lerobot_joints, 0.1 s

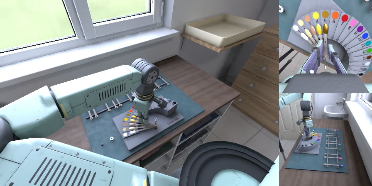R joints -51 104 87 136 79 82 65, 541 -102 65, 0 0 -100, 51 -86 0, 14. Torso joints 610. Base. Camera 273 91 546, 60 -38 -70, -57 -82 -3
{"j1.pos": -51.3, "j2.pos": 103.8, "j3.pos": 87.5, "j4.pos": 136.4, "j5.pos": 78.7, "j6.pos": 81.8, "j7.pos": 64.7, "grip.pos": 12, "t1.pos": 610.0, "forward.pos": 0.0, "left.pos": 0.0, "turn_left.pos": 0.0}

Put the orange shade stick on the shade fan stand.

{"j1.pos": -53.7, "j2.pos": 104.0, "j3.pos": 85.3, "j4.pos": 133.7, "j5.pos": 76.7, "j6.pos": 83.7, "j7.pos": 72.3, "grip.pos": 12, "t1.pos": 610.0, "forward.pos": 0.0, "left.pos": 0.0, "turn_left.pos": 0.0}
